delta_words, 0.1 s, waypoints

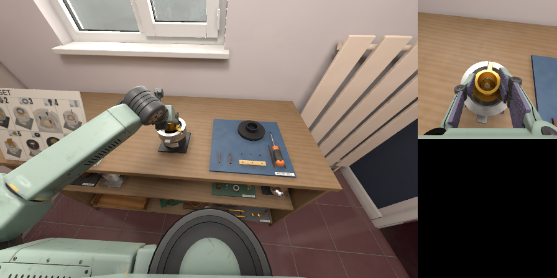R -163 375 443, -5 74 67, 100 0 7, 47. Base. Camera 520, 0 74 67, 100 0 0

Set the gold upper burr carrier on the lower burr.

R down 2 cw 1 open 13 B500500500
